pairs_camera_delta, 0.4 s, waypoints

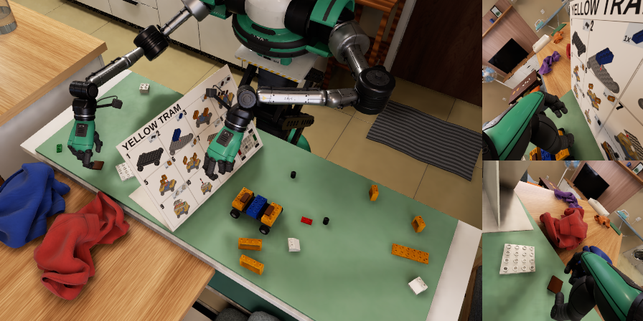R -459 -4 1245, 0 62 79, -12 78 -61, 24, tips 16 20 106, 16 74 108, 6 43 74, -10 40 66, -21 39 60. L -61 19 1098, -1 62 78, 58 -63 51, 39, tips 15 -20 125, 24 -74 126, 6 -74 126, -10 -40 66, -21 -39 59. Base. Camera 1017, 0 -62 -78

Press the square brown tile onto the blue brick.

R: position x=-1 y=+11 z=+11 rotation rx=-0.3 ry=-0.1 rz=+0.2 grip=-1 thumb thumb_x=+0 thumb_y=+0 thumb_z=+0 index index_x=+0 index_y=+0 index_z=+0 middle middle_x=+0 middle_y=+0 middle_z=+0 ring ring_x=+0 ring_y=+0 ring_z=+0 little little_x=+0 little_y=+0 little_z=+0 | L: position x=+0 y=+0 z=+0 grip=-1 thumb thumb_x=+0 thumb_y=-1 thumb_z=-1 index index_x=+0 index_y=+0 index_z=+0 middle middle_x=+0 middle_y=+0 middle_z=-1 ring ring_x=+0 ring_y=+0 ring_z=+0 little little_x=+0 little_y=+0 little_z=+0 | base forward=+0 left=+0 turn_left=+0.0
